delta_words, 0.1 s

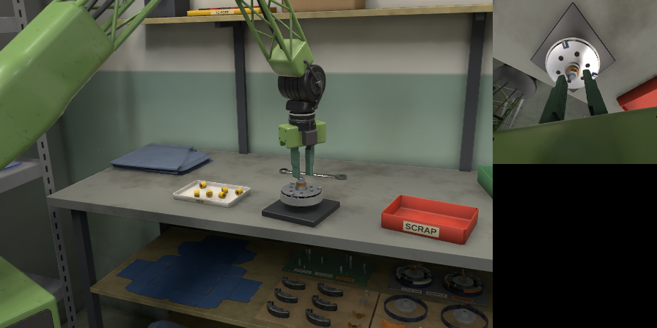R 127 413 1203, 0 100 0, 90 0 43, 28. Base. Camera 511, -1 30 96, 100 4 0

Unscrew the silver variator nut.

R left 5 down 4 near 1
